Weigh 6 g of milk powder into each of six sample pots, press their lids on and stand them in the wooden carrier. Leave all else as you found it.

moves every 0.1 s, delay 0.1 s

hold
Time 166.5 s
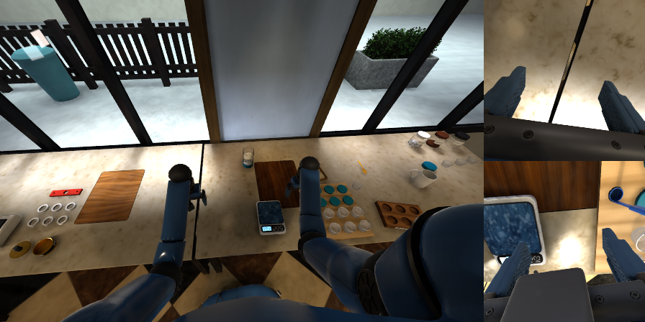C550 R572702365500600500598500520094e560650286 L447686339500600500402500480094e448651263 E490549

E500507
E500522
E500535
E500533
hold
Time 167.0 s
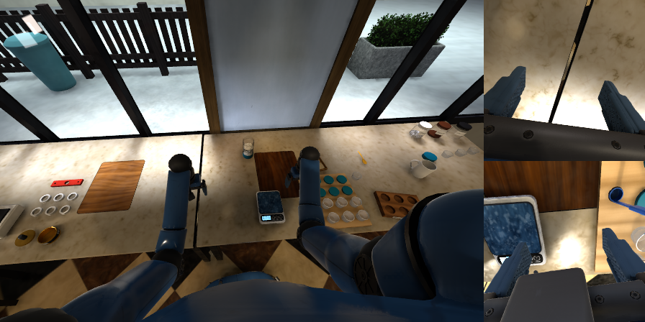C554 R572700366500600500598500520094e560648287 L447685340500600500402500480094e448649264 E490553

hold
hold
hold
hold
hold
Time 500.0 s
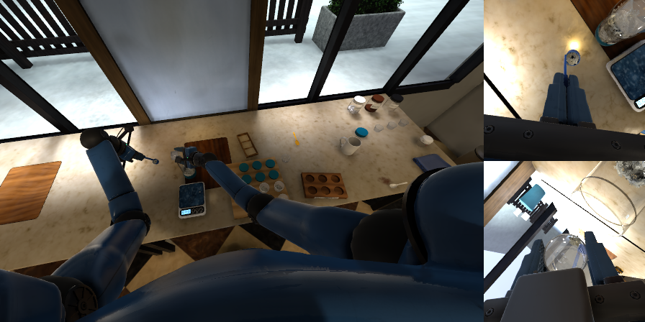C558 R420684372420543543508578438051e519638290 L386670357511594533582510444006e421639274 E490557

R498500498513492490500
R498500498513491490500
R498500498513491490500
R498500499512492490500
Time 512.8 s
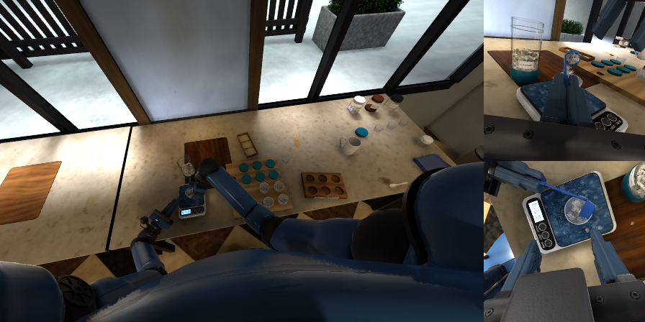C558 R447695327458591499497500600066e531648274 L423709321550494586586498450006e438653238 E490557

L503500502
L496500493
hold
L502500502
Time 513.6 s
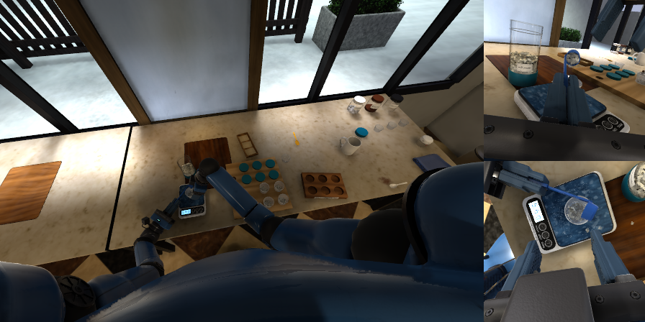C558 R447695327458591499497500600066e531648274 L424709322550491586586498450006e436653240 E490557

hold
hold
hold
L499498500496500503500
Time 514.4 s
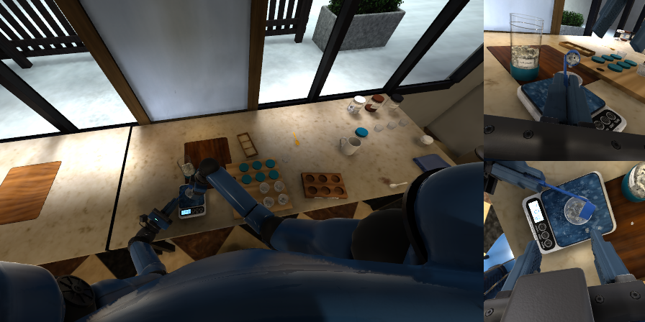C558 R447695327458591499497500600066e531648274 L423707320551505586586499449006e445654233 E490557

L500488502486500511500
L500488503486500511500
L500487505487500511500
L499480511487500511500
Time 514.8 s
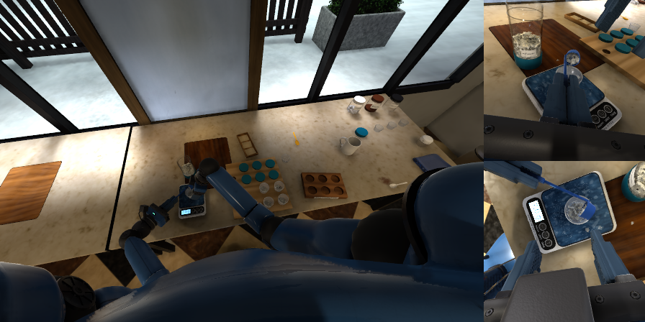C558 R447695327458591499497500600066e530648274 L423702321547533582586503449006e454654226 E490557

L498472516487500510500
L497466521486500510500
L496463523486500511500
L496463524486500511500
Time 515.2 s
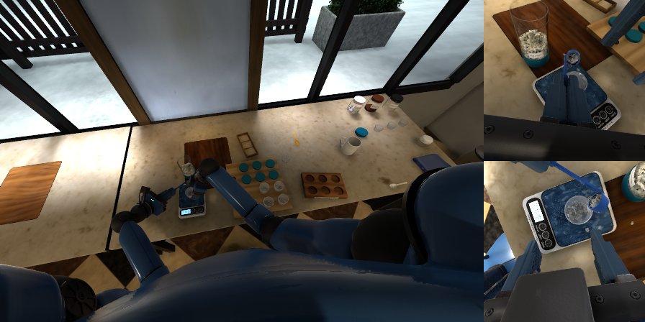C558 R447695328458591499497500600066e530648274 L423693326541553574586505449006e453654226 E490557

L497464525486500510500
L498467528485500510500
L497473531485500511500
L496481538486500511500
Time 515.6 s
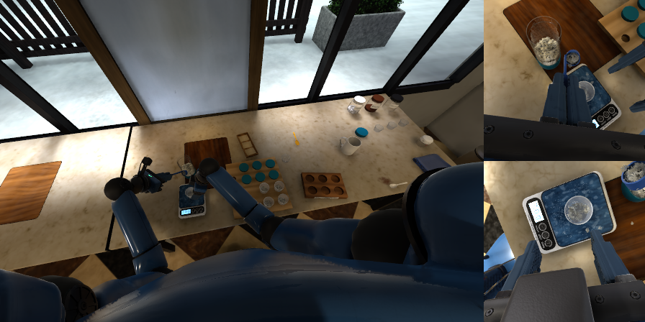C558 R447695328458591499497500600066e531648274 L421675339529576557584508447006e443654240 E490557

L495489544486500511500
L496495545487500511500
L497499540487500510500
L501507528487500510500
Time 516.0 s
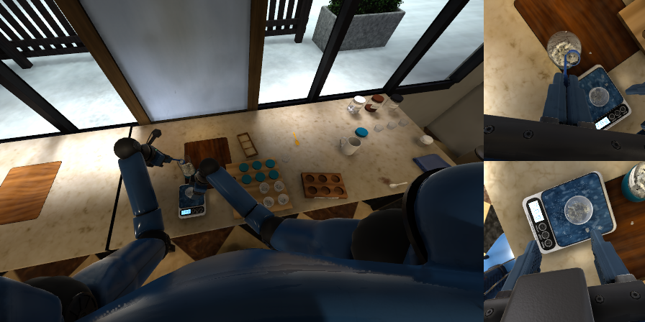C558 R447695327458591499497500600066e531648274 L419670355517589541583509445006e436647265 E490557

L505515517486500511500
L507520510486500512500
L508521509487500511500
L507524508488500511500
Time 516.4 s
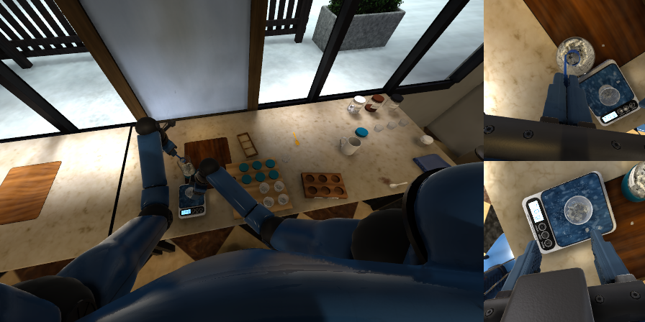C558 R447695327458591499497500600066e531648274 L420676367500598518581510443006e437638281 E490557

L506527508490500510500
L505532506495500509500
L504535504499500508500
L502530501
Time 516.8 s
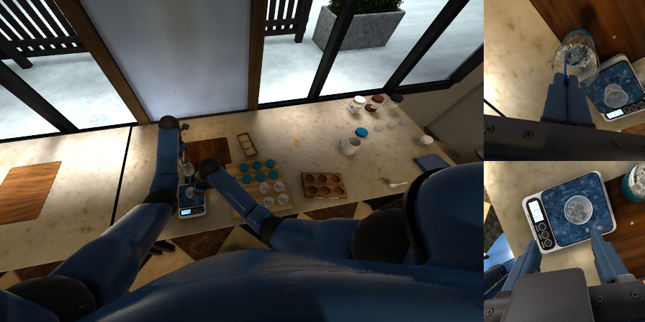C558 R447695327458591499497500600066e530648274 L423688370485599503580514441006e441633289 E490557

L501521500
L500515498498500498500
L501510497496500496500
L503500496495500496500
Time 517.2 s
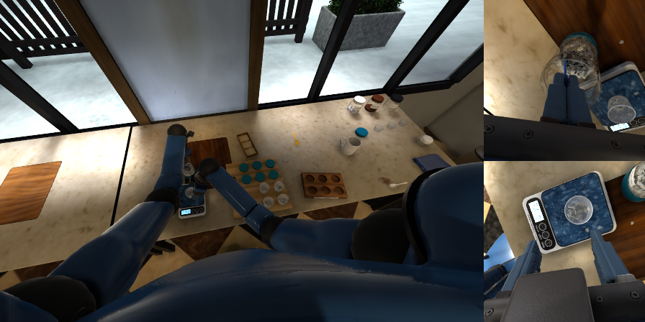C558 R447695328458591499497500600066e530648274 L423699371482598502579515441006e442631291 E490557

L504490494493500497500
L502481496494500495500
L498476499497500494500
L495476500504499496500
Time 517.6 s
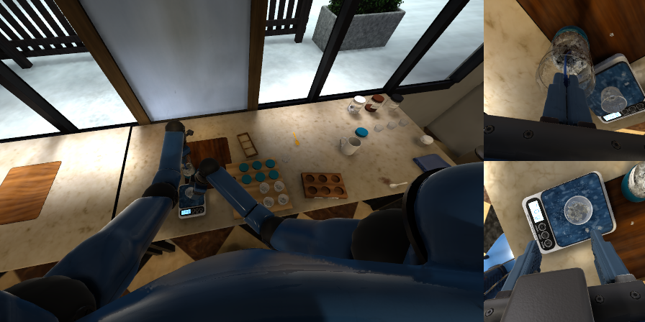C558 R447695327458591499497500600066e531648274 L424695369488599494580505440006e441629293 E490557

L493479499511499498500
L492484495515499496500
L492488493516500493500
L492491491515500491500
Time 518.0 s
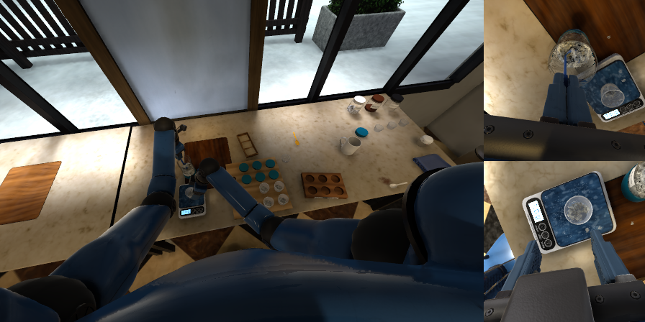C558 R447695327458591499497500600066e530648274 L421686368494600507581509442006e439635285 E490557

L492493490515500490500
L493495491515500489500
L494497492513500489500
L496498495508500494500
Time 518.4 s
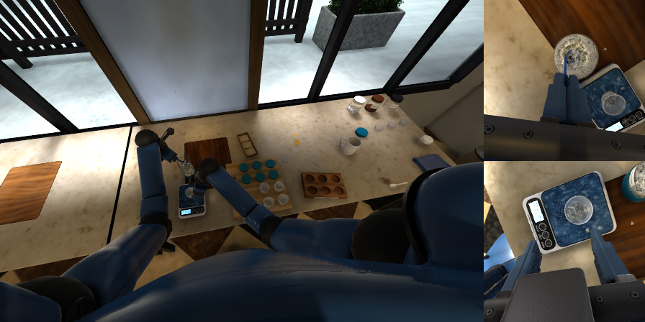C558 R447695327458591499497500600066e531648274 L418683364509595530582510444006e436644272 E490557

L498499498503500498500
hold
hold
hold
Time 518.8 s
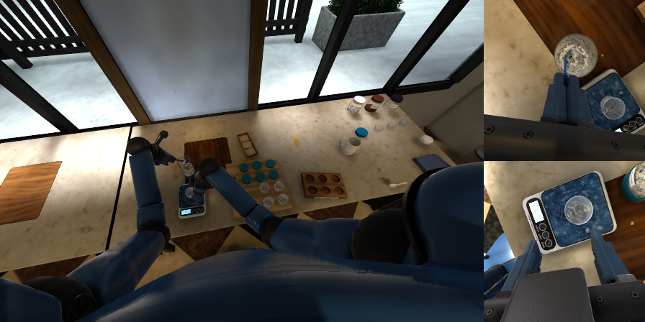C558 R447695328458591499497500600066e531648274 L417682363514592537583510445006e435645268 E490557

hold
hold
hold
hold
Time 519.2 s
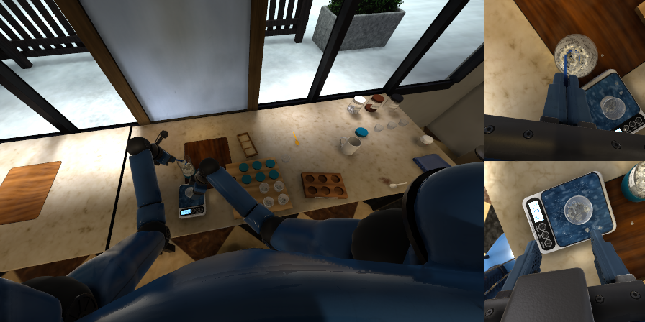C558 R447695327458591499497500600066e531648274 L417682363514592537583510445006e435645268 E490557

L498498497505500496500
L497493495508500494500
L499480498502500498500
L503469501494500505500
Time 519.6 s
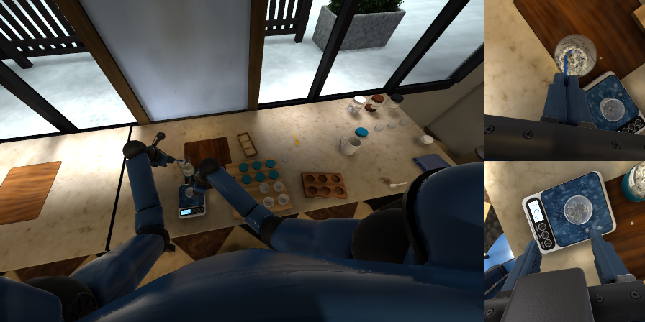C558 R447695327458591499497500600066e530648274 L416681362518589543583509445006e435647264 E490557

L508469497491500507500
L511477488491500507500
L512489475493500505500
L512499465495500503500
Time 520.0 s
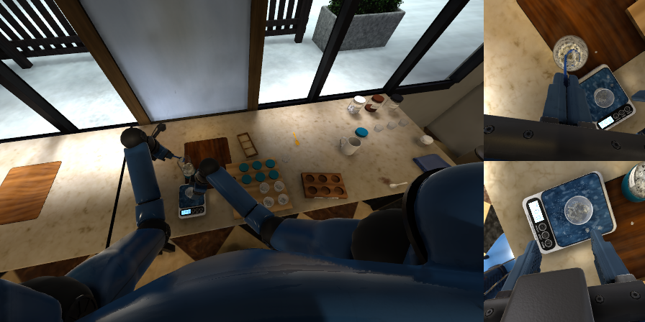C558 R447695327458591499497500600066e530648274 L419669359511594533582510444006e436645269 E490557

L512510462
L511518464500500500500
L510526468501500499500
L509530471502500498500
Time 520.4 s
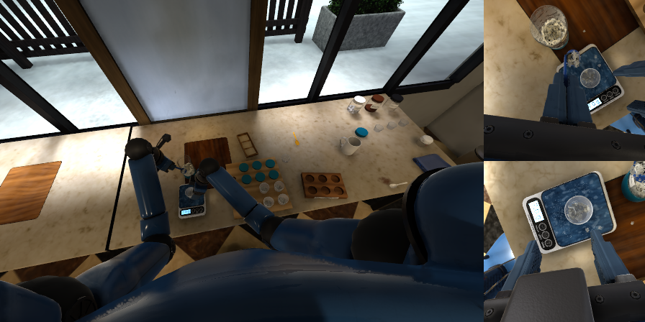C558 R447695328458591499497500600066e530648274 L424672346508595529582510444006e441650257 E490557

L508531472502500498500
L507530473503500498500
L504523478506500495500
L499515485510500492500
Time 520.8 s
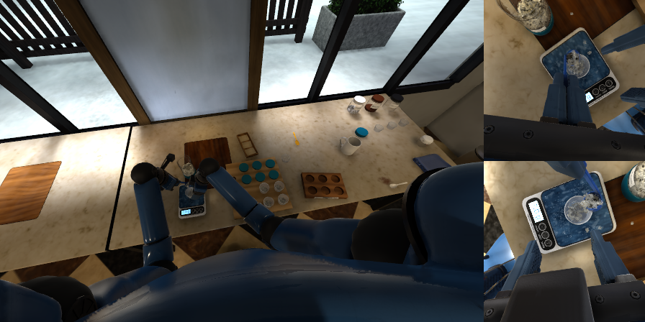C558 R447695327458591499497500600066e530648274 L428686332511594533583510444006e446654239 E490557

L496511490513500490500
L495510492514500490500
L494509493515500489500
L495510493515500489500
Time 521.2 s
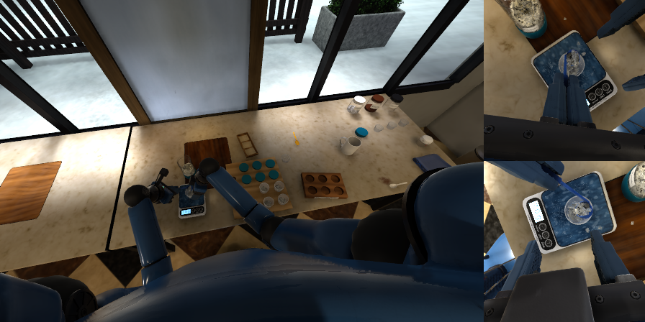C558 R447695328458591499497500600066e531648274 L428692327522586547584509446006e450654228 E490557

L496511493514500489500
L496511494514500489500
L495511495515500489500
L496512495515499489500
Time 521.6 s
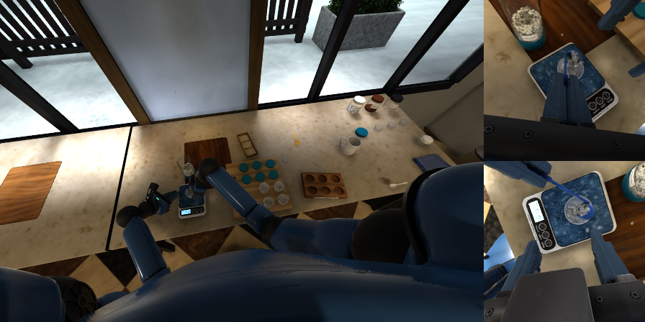C558 R447695328458591499497500600066e530648274 L425697324536566566585506448006e455654223 E490557

L497512495514499489500
L497512496514500489500
L497512497514501489500
L498512497514501489500
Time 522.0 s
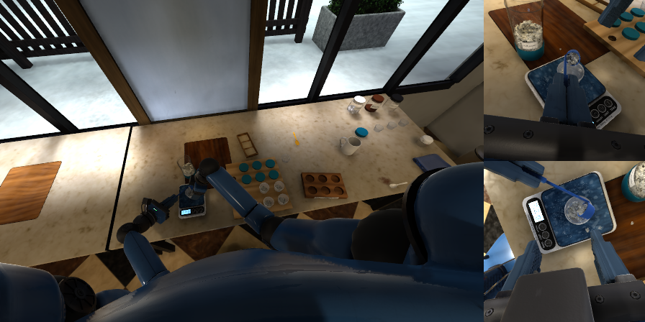C558 R447695327458591499497500600066e530648274 L424702321544542579586504450006e455654225 E490557

L499510497514500489500
L498508498514500489500
L499506498515500489500
L499506498514500490500
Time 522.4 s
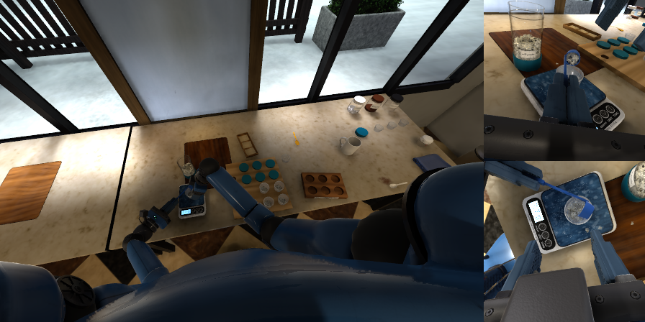C558 R447695327458591499497500600066e531648274 L423707320550516585586501450006e448654231 E490557

L500506499512500491500
L501504501509500492500
L504502504505501496500
L505501505
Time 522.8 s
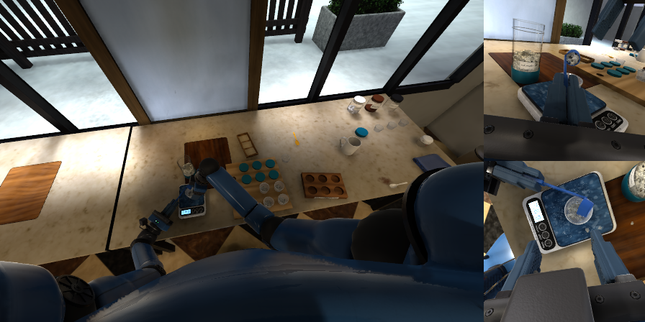C558 R447695327458591499497500600066e531648274 L422709320550492586587498450006e436653239 E490557

L499500498500500500500
L494500491
L498500497
L505500506
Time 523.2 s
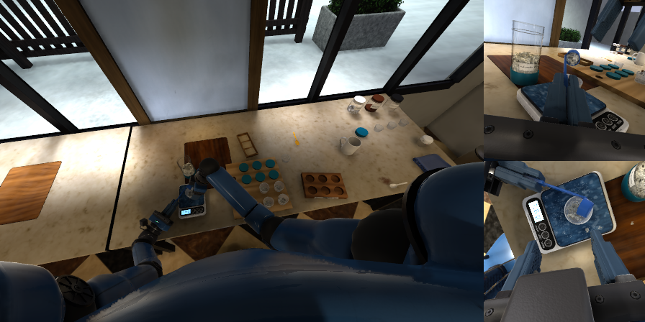C558 R447695327458591499497500600066e530648274 L422709319550490586586498450006e434653240 E490557

L503500504
L499500498
L498499496
L499499498
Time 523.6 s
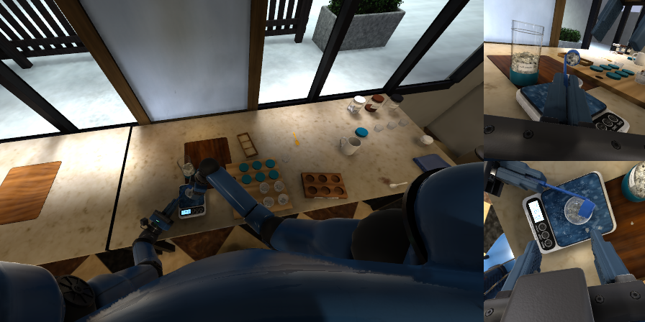C558 R447695327458591499497500600066e531648274 L423709320550490586586498450006e434653241 E490557

hold
hold
L500498500496500503500
L500495500491500506500
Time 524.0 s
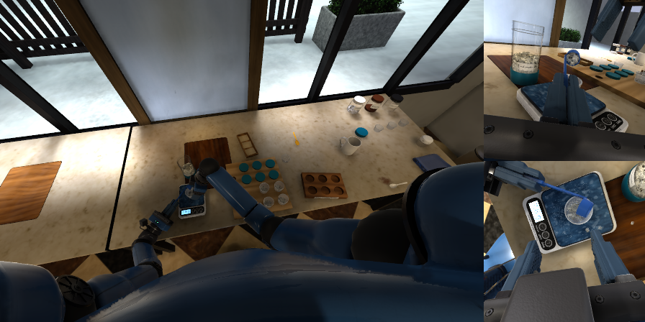C558 R447695328458591499497500600066e531648274 L422709320550490586586498450006e434653241 E490557

L501491500488500509500
L502489500487500511500
L502489501486500511500
L501489503486500511500
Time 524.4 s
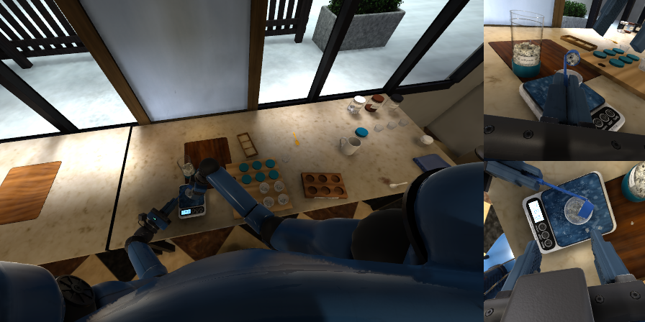C558 R447695327458591499497500600066e530648274 L423706320550512586586500449006e447654232 E490557

L501489504486500511500
L501487505486500511500
L500479511486500511500
L498470517486500511500
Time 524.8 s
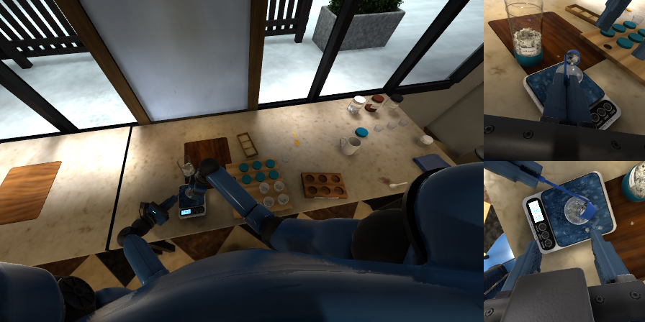C558 R447695327458591499497500600066e531648274 L424702321547536581586503449006e455654226 E490557

L497464522486500511500
L496463524486500511500
L496463525486500511500
L497463526486500511500
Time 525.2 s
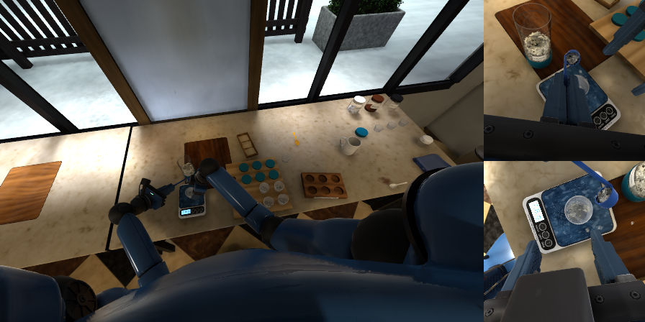C558 R447695328458591499497500600066e530648274 L422686331537563569585506448006e450654229 E490557

L497467528486500511500
L497474532485500511500
L496483540485500511500
L495490546486500511500
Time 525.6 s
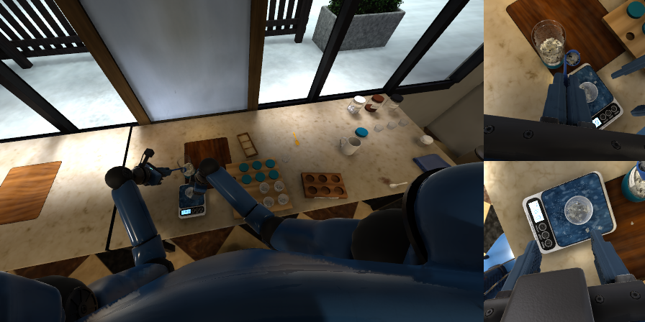C558 R447695328458591499497500600066e531648274 L420672343525581552584509446006e441653246 E490557

L496496544486500510500
L498501538487500510500
L502509526487500511500
L506516515486500512500
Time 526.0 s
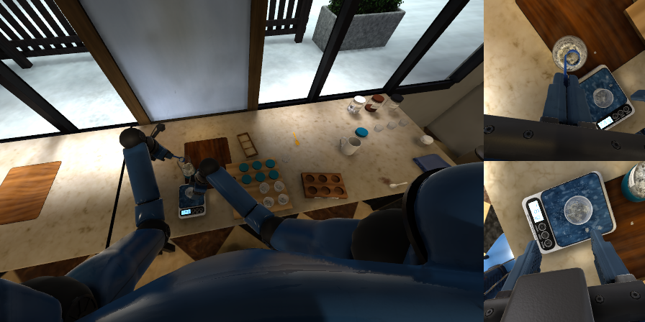C558 R447695327458591499497500600066e531648274 L418670362511594533582509444006e435643271 E490557

L508520509486500512500
L508522508487500511500
L506526508488500511500
L505530507491500511500
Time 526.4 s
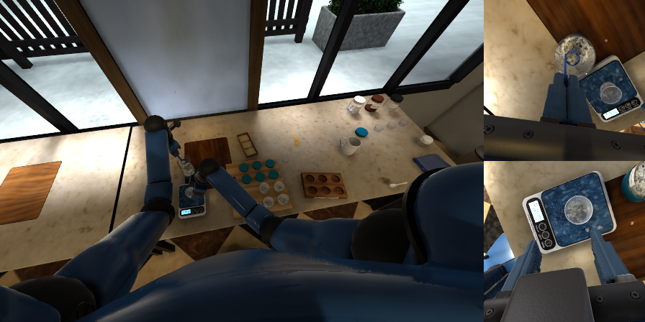C558 R447695327458591499497500600066e530648274 L421678367497599514581511442006e439636284 E490557

L504533504494500510500
L503534502497500508500
L501528500
L500519500500500499500
